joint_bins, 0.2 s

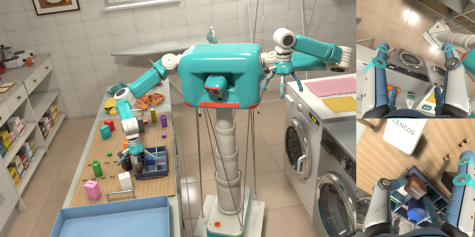R joints 49 51 -49 84 -111 90 15, 505 -329 89, 0 0 -100, -94 -35 0, 50, tips 0 -32 123, 96 0 109, 0 32 123, -94 0 111. L joints 76 81 -34 120 -62 115 -25, 328 323 422, 0 0 -100, 0 -100 0, 126, tips 0 73 123, 73 0 123, 0 -73 123, -73 0 123. Torso joints 562. Base. Camera 1609 353 996, -82 -33 -47, -31 94 -12

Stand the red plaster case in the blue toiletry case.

127 144 136 147 138 138 137 101 128 128 128 128 128 128 128 128 128 129 128 129 128 128 128 128 128 128 129 255 128 128 128 128 128 128 128 128 128 128 128 128 128 128 128 128
